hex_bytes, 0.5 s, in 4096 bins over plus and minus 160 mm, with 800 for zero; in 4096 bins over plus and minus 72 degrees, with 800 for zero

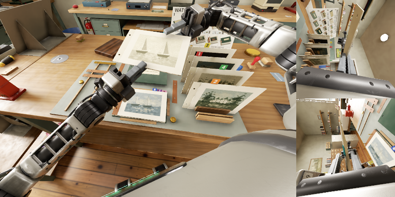R 70 162 411, -89 21 -41, 10 96 28, 30. L -18 206 292, 68 -26 68, -10 -96 -27, 3. Base. Head -20 52. Camera 433, 0 79 62, 100 0 0

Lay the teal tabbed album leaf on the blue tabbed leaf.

7AE7EC5187B37EE792B957F17DA7D980E80F7F9FFE800800800800800
